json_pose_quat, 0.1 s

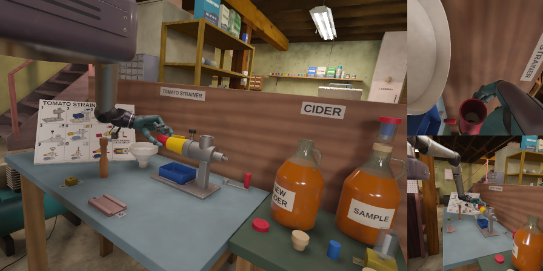R 566 229 901, 16 -84 -51, 97 3 25, 47, tips 16 15 124, 25 77 126, 7 77 125, -10 42 57, -22 41 52. Camera -38 -335 1110, 82 53 -21, 56 -82 9
{"arm": {"position": [0.566, 0.229, 0.901], "rotation": [0.421, 0.648, 0.580, -0.257], "gripper": 0.047, "thumb": [0.016, 0.015, 0.124], "index": [0.025, 0.077, 0.126], "middle": [0.007, 0.077, 0.125], "ring": [-0.010, 0.042, 0.057], "little": [-0.022, 0.041, 0.052]}}

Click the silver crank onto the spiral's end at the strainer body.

{"arm": {"position": [0.563, 0.247, 0.919], "rotation": [0.419, 0.645, 0.588, -0.250], "gripper": 0.041, "thumb": [0.015, 0.019, 0.124], "index": [0.024, 0.075, 0.125], "middle": [0.007, 0.074, 0.125], "ring": [-0.010, 0.041, 0.061], "little": [-0.021, 0.040, 0.057]}}
